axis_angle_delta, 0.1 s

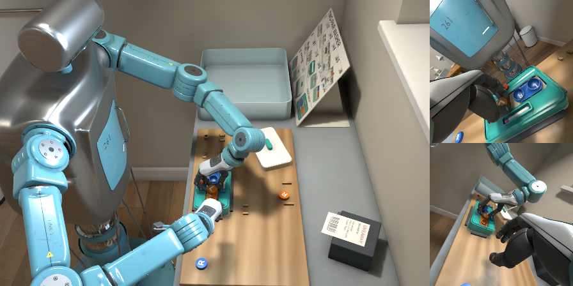R 419 -202 130, 0 24 -97, 42 88 22, 34, tips 15 22 124, 24 71 125, 6 71 125. L 416 -20 80, -1 1 -100, 100 9 -1, 16, tips 15 -32 123, 26 -57 124, 9 -70 125. Base. Camera 513 -892 1067, -7 73 -68, 100 5 -5

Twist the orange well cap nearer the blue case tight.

right position: 0.1 -0.1 -0.1; rotation: 0.88 0.47 -0.03 0.1; gripper: 3.4; thumb: 0.0 0.0 0.0; index: 0.0 0.0 0.0; middle: 0.0 0.1 0.0
left position: 0.0 -0.6 -0.2; rotation: -0.52 -0.31 -0.79 0.9; gripper: 0.0; thumb: 0.6 -3.8 -2.1; index: -0.6 1.6 -0.8; middle: -0.3 2.5 -1.1
